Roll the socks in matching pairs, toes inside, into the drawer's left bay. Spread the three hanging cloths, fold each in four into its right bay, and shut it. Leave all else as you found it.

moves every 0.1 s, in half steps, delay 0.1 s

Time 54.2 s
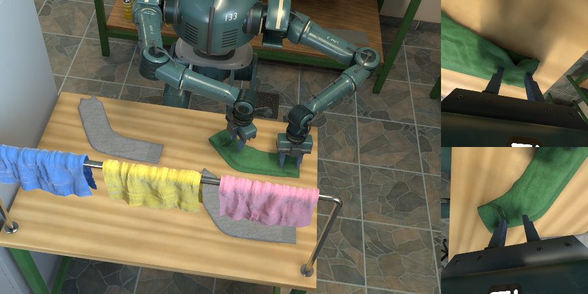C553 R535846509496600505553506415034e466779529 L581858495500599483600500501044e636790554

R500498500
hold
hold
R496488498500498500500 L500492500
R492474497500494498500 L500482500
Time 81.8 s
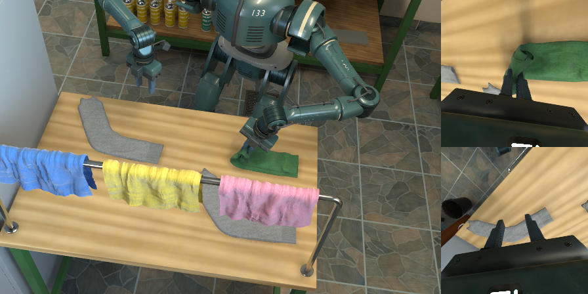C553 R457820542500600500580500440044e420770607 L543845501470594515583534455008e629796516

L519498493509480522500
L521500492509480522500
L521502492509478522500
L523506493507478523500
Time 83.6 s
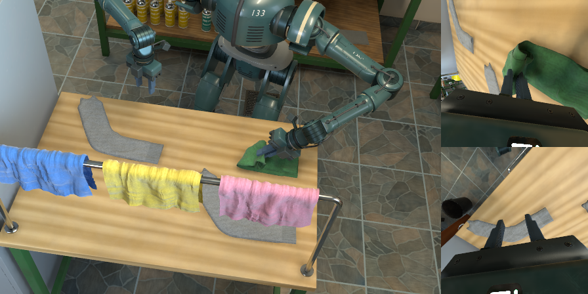C553 R457820542500600500580500440044e420770607 L554847497433573510573568489008e651793534

L516506496502496508500
L514508497502496508500
L514510497501496506500
L513510498501496506500
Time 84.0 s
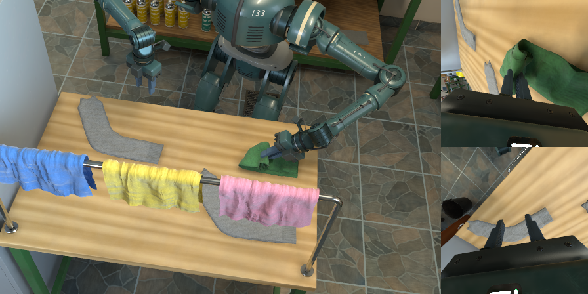C553 R457820542500600500580500440044e420770607 L558848496428569509569572492008e654792536

L513512498500496504500
L511514499501494502500
L506512499501496502500
L504508500
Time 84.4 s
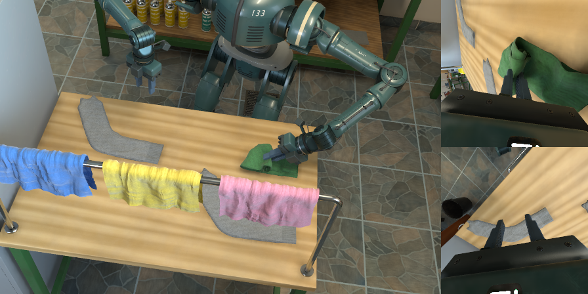C553 R457820542500600500580500440044e420770607 L560851496427568507567574494008e655791538

L502504499
hold
hold
hold
L498500501499500498504
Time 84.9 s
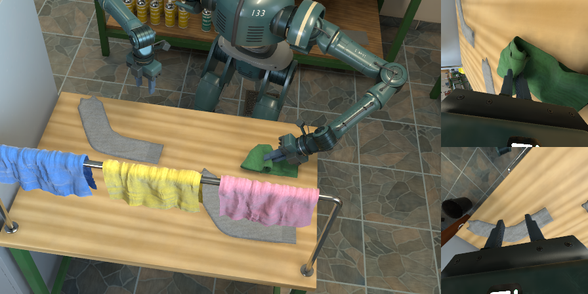C553 R457820542500600500580500440044e420770607 L560852496426567507567574494008e655791538

L496498502500500496500
L496498500499498494500
L497498499499498494500
L498498501499500494509
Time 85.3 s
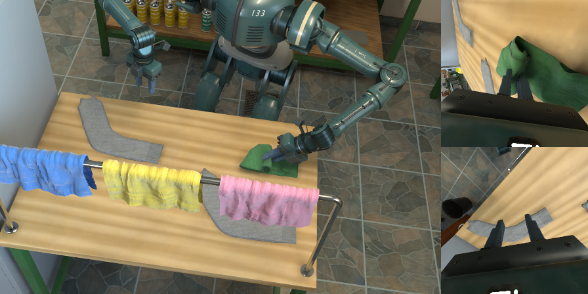C553 R457820542500600500580500440044e420770607 L560851496428570505569572494013e655792538

L498498501499500494500
L500496500499500494507
L502496499499500494500
L502496499498500492500
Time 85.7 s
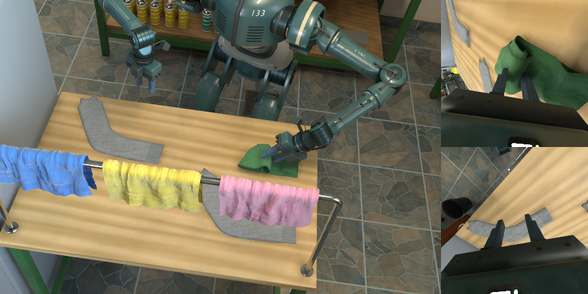C553 R457820542500600500580500440044e420770607 L560851496432573505573569494028e655792537

L508498498500500491500
L514496497499500489504
L522496495499500489500
L526496498499500489500
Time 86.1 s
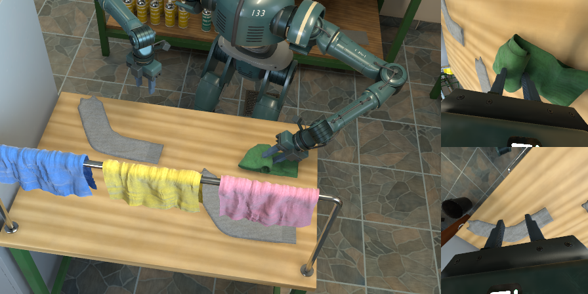C553 R457820541500600500580500440044e420770607 L562850496437577505577563494032e654791537

L523496497499500489500
L517492498499502489505
L509484500499502480500
L504476500498504474503
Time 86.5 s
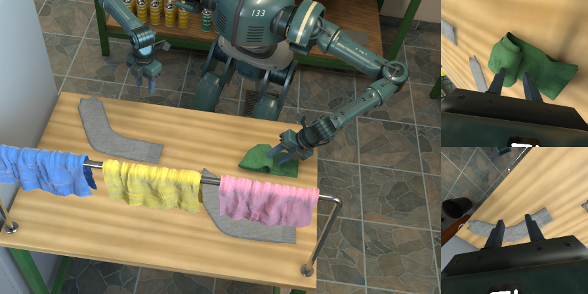C553 R457820542500600500580500440044e420770607 L566849495444582505582557493037e655790538

L498466501496504471500
L497462499495504469503
L494464501497502468500e467500461
L491474500497502468500
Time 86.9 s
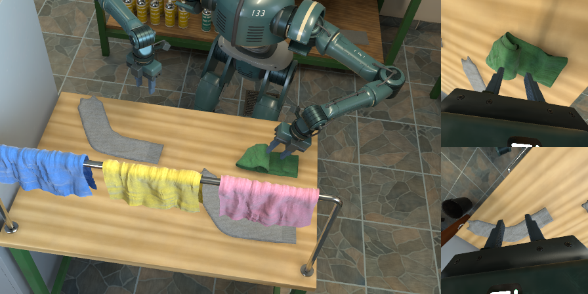C553 R457820542500600500580500440044e420770607 L566841495463593503592537490043e651791533

L489486501495506469500
L486498503494508467503
L480502505494508465500
L473502509492510466500
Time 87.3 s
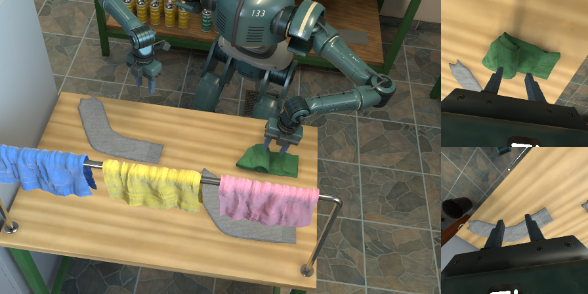C553 R457820542500600500580500440044e420770607 L563839496486599502598514485046e642792524

L465502511493510468500
L460504514494508467503
L456506515494508467500
L456506515494508470500e408490464
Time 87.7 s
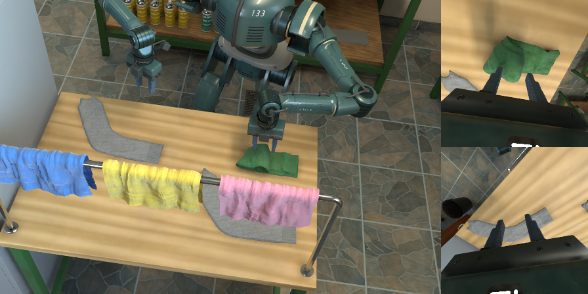C553 R457820542500600500580500440044e420770607 L556840498510599497597489479049e626793514

L466504513494506476500e429486475
L478502509497504486500e453488486
L488502504499502494500e477494494
L498500501499502498500e495494498
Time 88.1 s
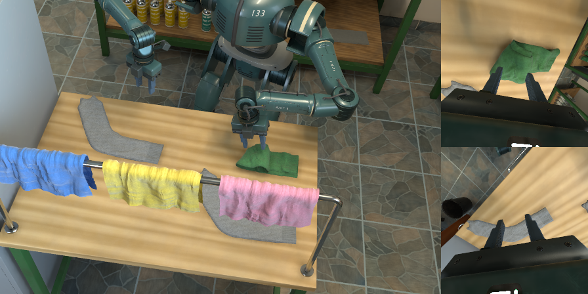C553 R457820542500600500580500440044e420770607 L549840501525597493593474476049e611791508

L500500500
hold
hold
L497504499500502500500
L495508498500506500500e495492498
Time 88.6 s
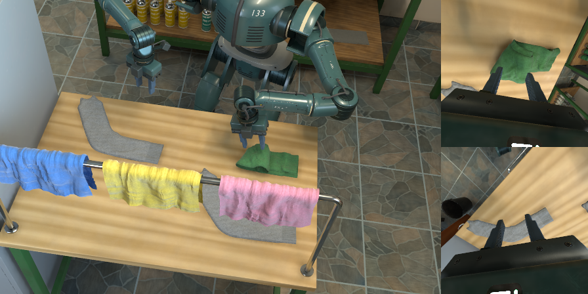C553 R457820542500600500580500440044e420770607 L549840501525597493593474475049e610791508

L490516498500512500500e496484497
L487522497501518502503e492482497
L487526497501522502500e490494498
L487528497500522500500e490504498
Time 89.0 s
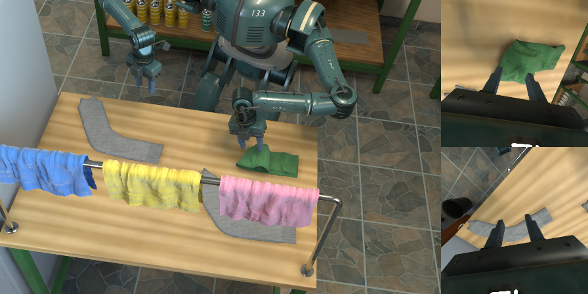C553 R457820542500600500580500440044e420770607 L547843500524597491591474468052e609788508

L490530498500522500500
L492530497500522500500
L495530498501516502500
L497530499501510502500
